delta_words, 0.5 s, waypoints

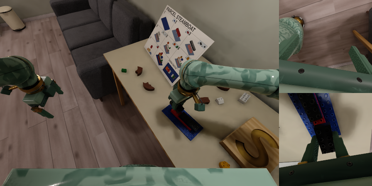R 174 484 259, 1 100 -1, -87 0 -50, 30. L -374 466 258, -1 100 1, -1 -1 100, 110. Base. Head 0 56. Camera 579, 0 83 56, 100 0 0

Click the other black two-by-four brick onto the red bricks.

R right 9 down 17 away 10 ccw 8 close 10 L right 0 B500500500
